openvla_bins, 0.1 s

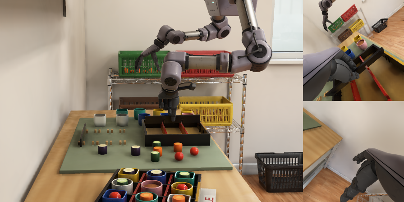R -19 -173 2312, 0 98 20, -100 1 -7, 96, tips 15 -12 123, 26 105 124, 5 106 125, -16 106 122, -40 102 103. L 84 64 1679, 0 96 27, 2 27 -96, 2, tips 17 -38 125, 21 -56 125, 5 -54 126, -11 -40 66, -27 -38 60. Base. Camera 478, 0 -98 -20

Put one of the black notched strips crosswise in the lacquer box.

128 128 128 128 128 128 255 128 128 128 128 128 128 128 128 128 128 128 128 128 128 128 128 129 128 128 128 128 0 128 128 128 128 128 128 128 128 128 128 128 128 128 128 128 128 128 128
